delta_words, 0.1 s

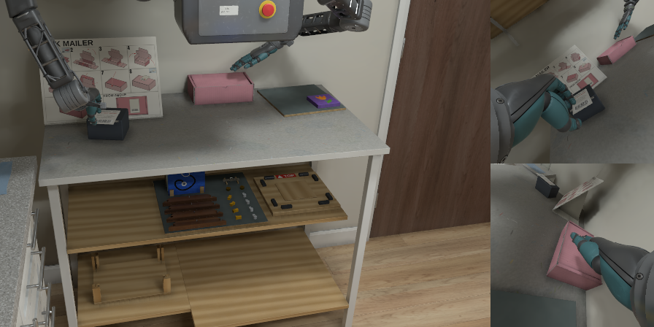R 78 733 2127, -5 100 -1, -100 -5 -7, 30, tips 56 104 74, 27 144 97, 4 154 102, -17 145 97. L -440 695 1585, -1 91 42, 1 42 -91, 33, tips 15 -23 124, 21 -71 125, 4 -71 125, -13 -72 122. Base. Camera 1732, 2 47 88, 100 -4 0

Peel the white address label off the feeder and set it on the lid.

R right 0 open 1i500500500m500500500r500500500 L left 3 down 22 away 16 tipaway 8 cw 1 open 1t500500500i500500500m500500500 B500500500
